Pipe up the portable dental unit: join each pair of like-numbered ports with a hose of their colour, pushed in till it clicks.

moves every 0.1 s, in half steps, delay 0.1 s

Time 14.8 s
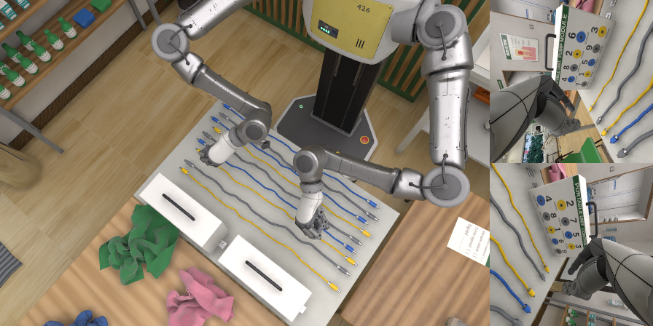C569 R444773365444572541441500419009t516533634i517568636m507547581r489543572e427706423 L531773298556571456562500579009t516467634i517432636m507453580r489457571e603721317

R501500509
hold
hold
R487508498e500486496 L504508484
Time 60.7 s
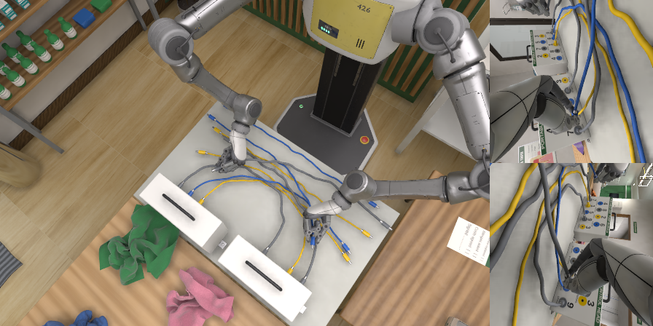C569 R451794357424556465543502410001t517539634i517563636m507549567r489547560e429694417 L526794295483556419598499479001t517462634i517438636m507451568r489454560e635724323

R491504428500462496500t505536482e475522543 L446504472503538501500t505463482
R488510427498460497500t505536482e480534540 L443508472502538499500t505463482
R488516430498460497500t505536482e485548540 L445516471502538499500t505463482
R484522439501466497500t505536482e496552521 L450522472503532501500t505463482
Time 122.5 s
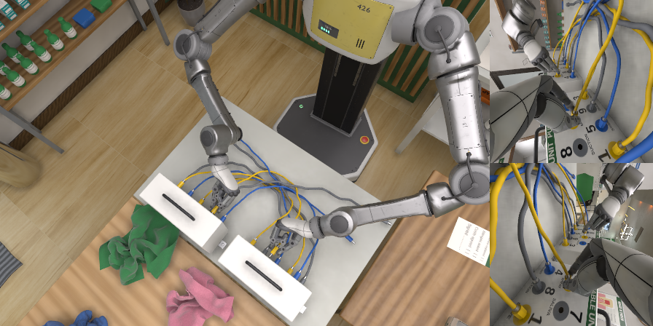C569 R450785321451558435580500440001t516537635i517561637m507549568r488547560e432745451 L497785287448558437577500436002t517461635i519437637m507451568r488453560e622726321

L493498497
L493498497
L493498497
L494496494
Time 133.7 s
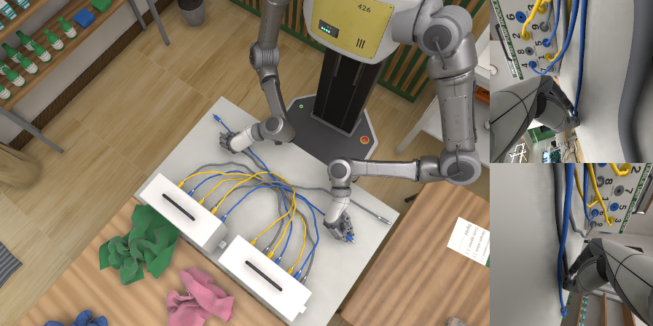C569 R453807394439557555433500426002t516536635i517562637m507547580r489544571e492786470 L557808300555557439574500567002t516463635i517437636m507454580r489456571e633756344

R500432488500482500500t503528489i505474488m500500496r500500497e472492496 L483430503499516498500t503473489i505525488r500500497
R498426482501474502500t502519493i503481493m500500497r500500497 L473426502497522499500t502481493i504518493m500500497r500500497
R497432476502468503500t502519494m500500497r500500497 L467432504497528499500t501482494i503518493m500500497r500500497
R496444470502464503500t502523491i504477490m500500497r500500497 L463442504497530499500t502482494m500500497r500500497e505460469
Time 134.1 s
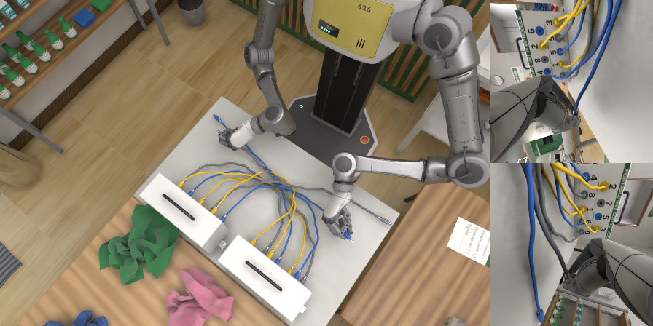C569 R453794390431556546445500417001t516537635i517562636m507547576r489544567e487784470 L553794300547556432583500556001t516462634i518437636m507453575r489456567e635751340

R496456467501464502500t503526490i505473488m500500497r500501497 L462454502499530498500t502480493i502521492m500500497r500499497
R495466468501464502500t503530487i505470485m500500497r500501497 L459464502499530498500t502481494i503519493m500500497r500499497
R494472466500464500500t504533485i502466482m500500497r500501497 L455470504499532498500t502478492i504522491m500500497r500499497
R494476464500462500500t505536483i505463480m500500497r500501497 L454474505500532500500t503474490i505526489m500500497r500499497
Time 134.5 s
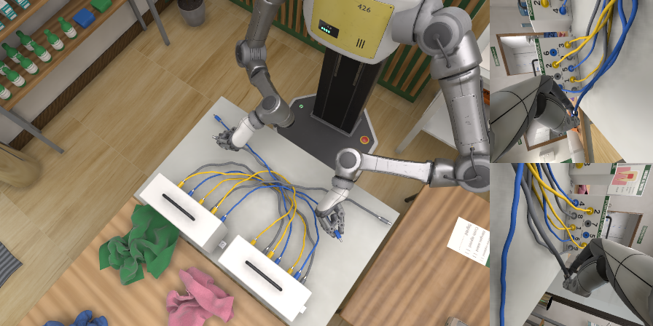C569 R451785381420554527469501405001t516538634i518562636m507548572r489545563e479782470 L543785300531555422593499536001t516463635i517437636m507453572r489455563e636743334

R493480462499464498500t505538482i507462479m500500497 L453480503501532502500t504470487i506529486m500499497
R493484462499464498500t505538481m500501497r500501499e448478506 L453484503501532502500t504467485i506532484r500499498
R492486460499464498500t505538481r499501499 L453486503500530500500t504464482i507535481r500499499
R490488461499462498500t505538481 L452488501502530499500t505463482i508537480m500499499
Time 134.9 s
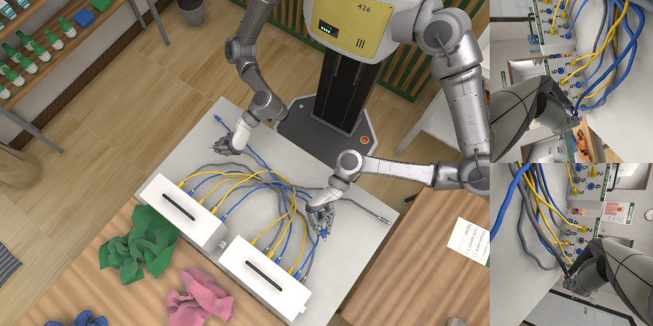C569 R450781372416555505495501400001t516538634i517562636m507548568r489546561e469779472 L532781300512555417599499514001t516462634i517438636m507452568r489454560e636738331

R490490461499462498500t505537482 L450490502503532501500t505463482e490470480
R490490461499462498500t505537482 L450490502501532502500t505463482
R489492460501464497500t505537482 L452490501501532502500t505463482
R489494460500464496500t505537482 L451492500503532501500t505463482
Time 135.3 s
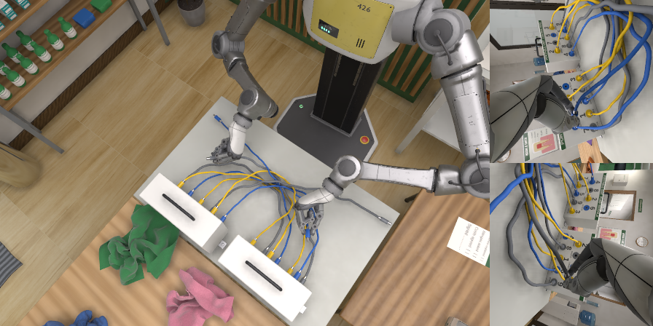C569 R448779362419555482522501403001t516538634i517562636m507549568r488546560e458773473 L521780300493555417600499491001t516462634i517438636m507451568r489454560e633733327

R488496458498462497500t505537482 L449494501503532501500t505463482
R488496458499462498500t506537482 L448496499503532501500t505463482
R488498458499462498500t506537482 L448498499503530501500t505463482
R487500456499464498500t506537482 L449498496503530501500t505463482
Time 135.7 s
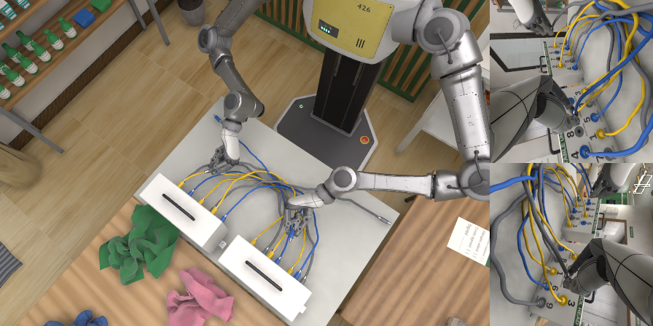C569 R447779353426556464545501411001t516538634i517562636m507549568r488546560e447765474 L510779300477556421596499471001t516462634i517438636m507451568r489454560e630729324

R486504454501464497500t506537482 L449504496503532501500t505463482
R485508453501462497500t506537482 L447508495501532502500t505463482
R484514451500462496500t506537482 L446512493500530500500t505463482
R484522454501466497500t506537482 L452520490500528500500t505463482
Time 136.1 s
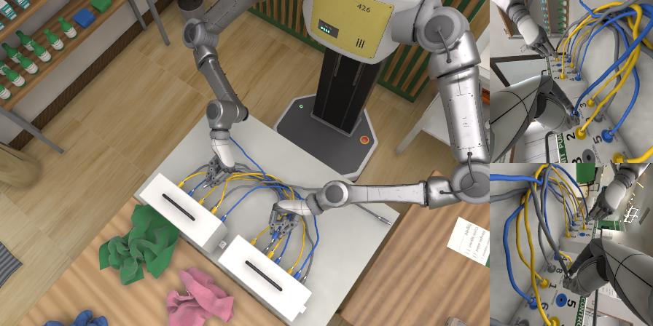C569 R445780342438557445567501426001t517538634i517562636m507549568r488546560e436755470 L498780298459557429587500450001t516462634i517438636m507451568r489454560e623726321

R484526458499472498500t506537482 L458522488501524502500t505463482
R486518473499484498500t506537482 L474516488501514502500t505463482
R492504486t506537482 L488504491t504466484i507534482
Rt506537482 Lt503474489i505527488m500500499r500499499
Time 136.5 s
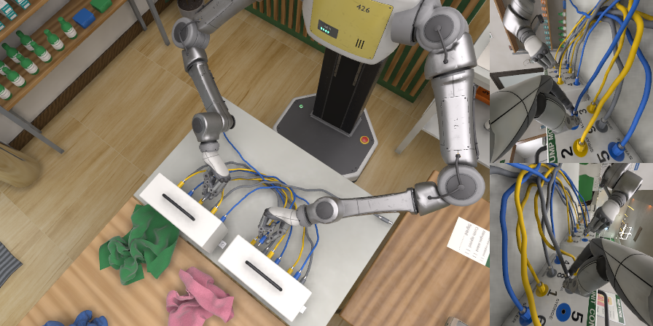C569 R443785332451557434580500440001t517538634i517562636m507549568r488546560e430746465 L488785296448557437577500437001t516462634i517438636m507451568r489454560e615728320

R500498500t505537482 L499496503t502482494i503519493
Rt505537482 Lt502482494i503518493
Rt505537482 Lt502482494
Rt505537482 Lt502482494r500500501
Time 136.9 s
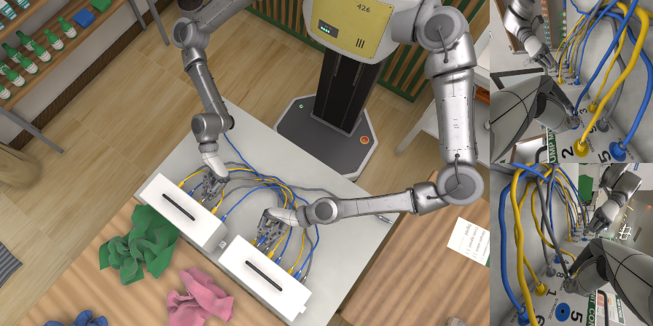C569 R442785332451557434580500440001t517538634i517562636m507549568r488546560e430745464 L488784295448557437577500436002t516462634i517437636m507451567r489453559e615728320

Rt506537482 Lt502481494m500500501
Rt506537482 Lt502481493
Rt506537482 Lt502481493
R503498501t506537482 Lt502481493
Rt506537482 Lt502481494
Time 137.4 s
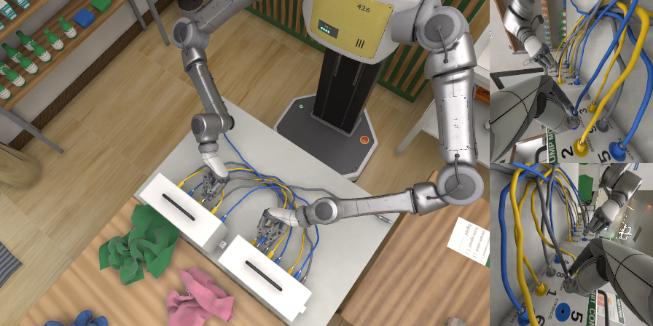C569 R442785332451557434580500440001t517538634i517562636m507549568r488546560e430745464 L488784295448557437577500437002t516463635i517438636m507451568r489453560e615728320

R501498502t506537482 Lt502481494
Rt506537482 Lt502481494
Rt506537482 Lt502481493
Rt506537482 Lt502481493
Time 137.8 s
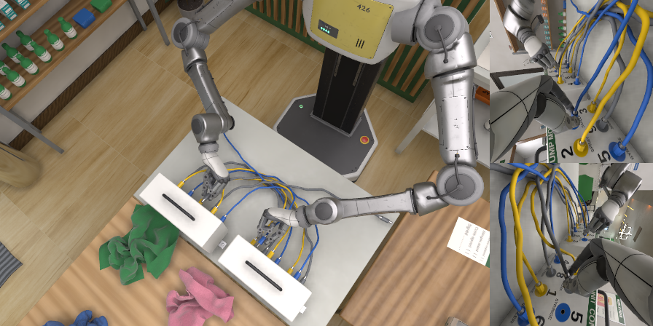C569 R442785331451557434580500440001t517538634i517562636m507549568r488546560e430745464 L488784295448557437577500437002t516463635i517438636m507451568r489453560e615728320

Rt506537482 Lt502481493
Rt506537482 Lt502481494
R499498498t506537482 L500498500t502481494
R495498491t506537482 L496500498t502481494
R493498488t506537482 L492500495t502481493
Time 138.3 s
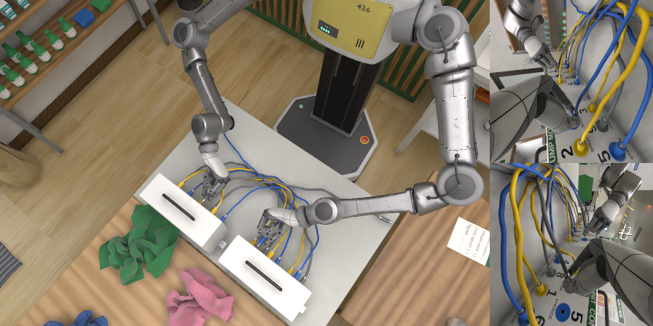C569 R442785331451557434580500440001t517538634i517562636m507549568r488546560e430745463 L488784295448557437577500437002t516463635i517437636m507451568r489453560e615728320

R495498489t506537482 L492498495t502481493
R496496493t506537482 L492498495t502481493
R497496495t506537482 L493498497t502481493
R495496496t506537482 L495496496t502481494
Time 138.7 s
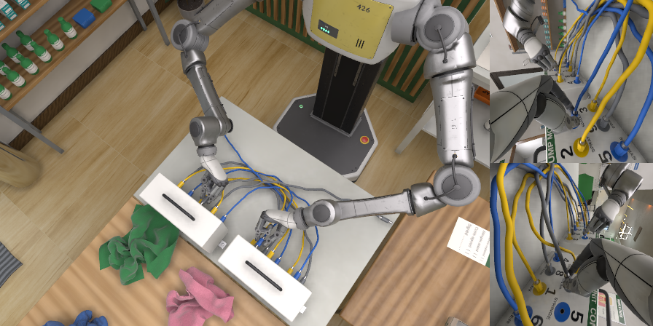C569 R441785329451557434580500440001t517538634i517562636m507549568r488546560e429745461 L486785294448557437577500437002t516463634i517437636m507451568r489453560e613728320

R494494494t506537482 L497496495t502481494
R492494495t506537482 L496496493t503478492i504522491
Rt506536482 Lt504474490i505525489
Rt506536482 Lt504470487i506529486
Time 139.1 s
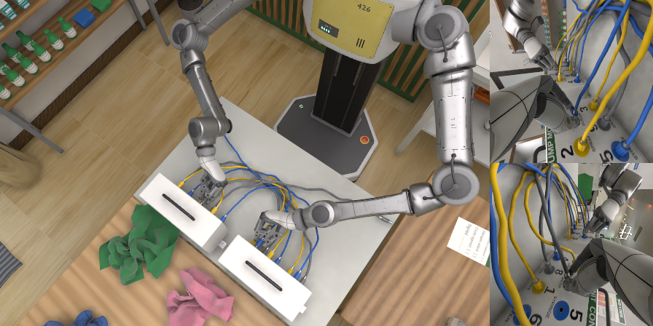C569 R440785328451558434580500440001t517538634i517562636m507549568r488546560e429744460 L485785293448557437577500436002t516463635i517438636m507451568r489453560e612727320

Rt506536482 Lt504467485i506532484
Rt505536482 Lt505464482i507535481
Rt505536482 Lt505463482i508536480
R495494499t505536482 L498496497t505463482
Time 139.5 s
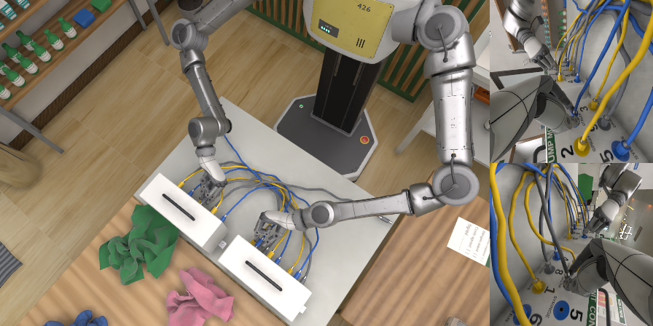C569 R440785328451558434580500440001t517539634i517563636m507549568r488546560e429744460 L485785293448557437577500436001t517462634i518438636m507451568r489453560e611727320

R491492496t505536482 L496496493t505464482i507537480
R488494491t505535482i508461478 L493496488t505463482
R484494486t505535483 L490496483t505463482
R483496484t505535483 L487498482t505464482
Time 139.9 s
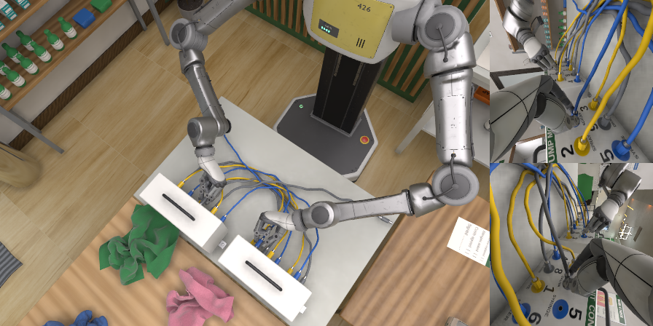C569 R440784328451558434580499440000t517539634i517563636m507549568r488546560e428743460 L485784292448557437577500436001t517461634i517438636m507451568r489453560e611727320

R481496484t505535483 L487496480t505464482
R479496485t505536482 L487498480t504464482i507537479
R481496484t505536482 L487498480t504464482
R484498486t505536482 L486500481t504464482
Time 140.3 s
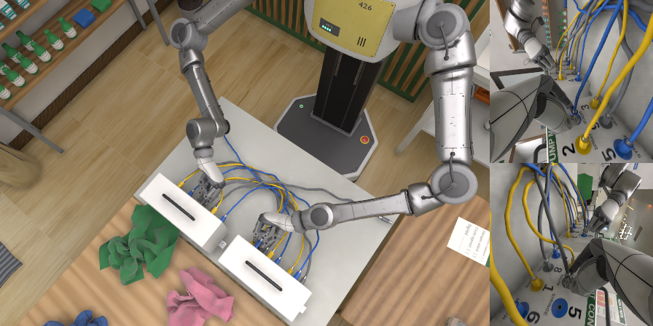C569 R439784327452558434580499440000t517539634i517563636m507549568r488546560e428742458 L484784292447558437577501436001t517461634i518438636m507451568r489453560e609727320

R486498485t505536482 L486500481t505464482
R486500485t505536482 L489500486t505464482
R483500484t505536482 L490500483t505463482
R482498485t505536482 L489500481t505463482
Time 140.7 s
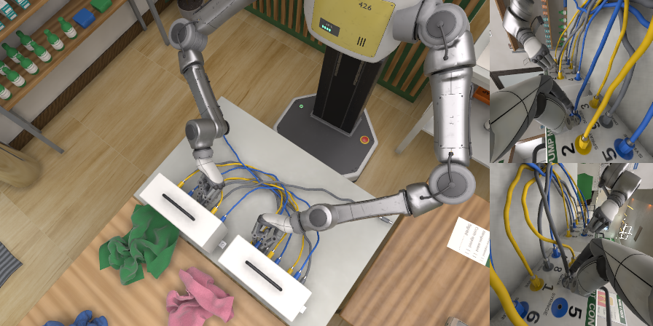C569 R438784326452558434580499440000t517539634i517563636m507549568r488546560e428741457 L484784291448558437577501436001t517462634i518438636m507451568r489453560e608727320

R485498491t505536482 L493498488t505464482
R496498500t505536482 L502498499t505464482
R500498504t505536482 L504500502t505464482
Rt505536482 L504498502t505464482
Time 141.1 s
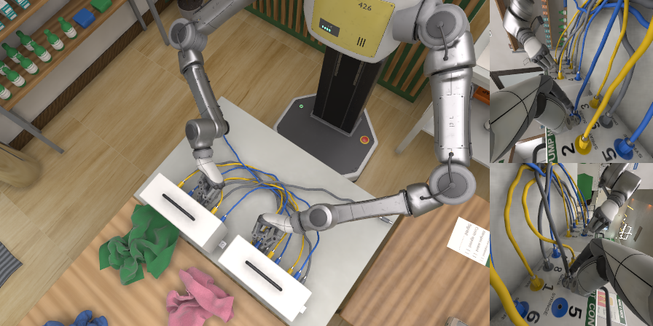C569 R439784327452558434580499440000t517539634i517563636m507549568r488546560e428742458 L484784291448557437577501436001t517462634i518438636m507451568r489453560e609727320

Rt505536482 Lt505463482
Rt505536482 L503498501t505463482
Rt505536482 Lt504463482
Rt502519493i504479492 Lt502481493i503520492
R499496503t500501500i500499500 L504498502t500501500i500501500
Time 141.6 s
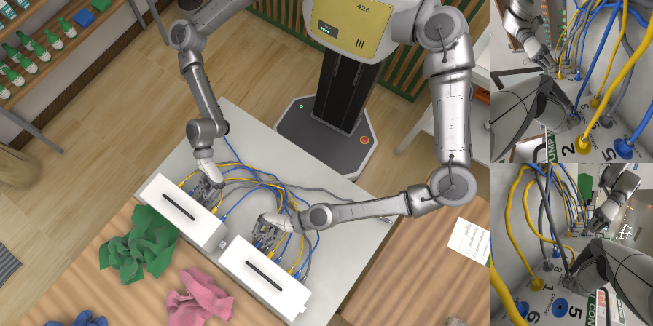C569 R439784327451558434580499440000t517539634i517563636m507549568r488546560e428742459 L484784291448557437577500436001t517462634i518438636m507451568r489453560e610727319

R502492508t500499500i499500500 L509494506i500499500
R509486515i499500500 L514486512t500501500
R519478531500506500500t500499500i499499499 L527476526502496499500i500501499
R528468546500516500500t500498500i500500499 L543466537502488499500t500502500i500501499
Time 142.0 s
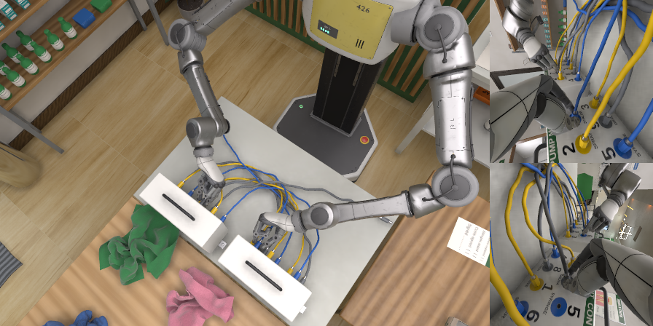C569 R439783328451557434580500440003t517538634i517566637m507549568r488546560e428742460 L485783292448557437577500437004t516463634i517434636m507451568r489453560e612726319

R527468552499524498500t499495500i498504499m500500501r500500501 L551468537502480499500t499505500i500496500m500500501
R519476547498532497500t499495500i499505499m500500502r500498505 L549476526503476501500t499504500i499495500m500499504r500502505
R511488540501536497500m500499507r501497507 L545486517503474501500m499502507r500503507
R506494536501538497500m500499505r501497507 L547494511503472501500m500504506r500503507e526508508
